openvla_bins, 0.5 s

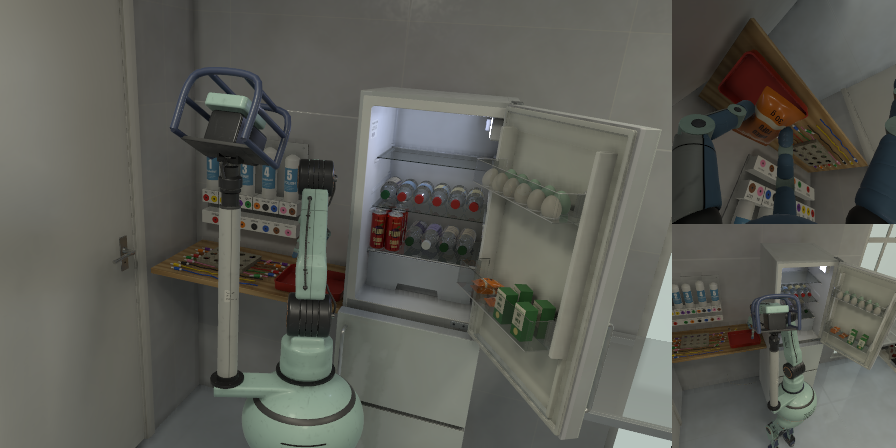R -94 71 1870, -6 81 59, -100 -4 -5, 96, tips 0 -46 147, 97 56 127, -7 7 147. Base. Camera 925, 7 -95 -31

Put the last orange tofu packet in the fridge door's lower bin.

131 85 45 153 113 122 167 128 128 128 128 128 128 128 128 128 128 128 128
